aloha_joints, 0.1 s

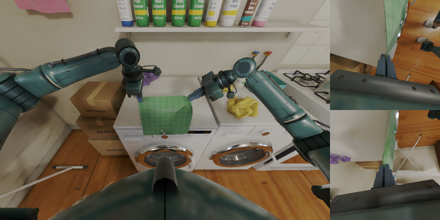R joints 53 42 -39 100 92 -79 130, 500 -119 1049, 15 70 -70, -98 1 -19, 2. L joints 88 32 -80 99 80 -95 -25, 495 110 1043, 19 0 -98, -98 1 -19, 2. Torso joints 426. Base. Head 0 45. Camera 111 0 1357, 71 0 -71, 0 -100 0
[1.542, 0.553, -1.390, 1.730, 1.399, -1.665, -0.429, 0.02, 0.922, 0.732, -0.678, 1.752, 1.599, -1.376, 2.270, 0.02, 0.426, 0.000, 0.000, 0.000, 0.000, 0.784]

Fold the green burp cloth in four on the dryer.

[1.526, 0.525, -1.401, 1.642, 1.377, -1.638, -0.487, 0.00, 0.949, 0.685, -0.700, 1.648, 1.585, -1.387, 2.216, 0.00, 0.426, 0.000, 0.000, 0.000, 0.000, 0.784]
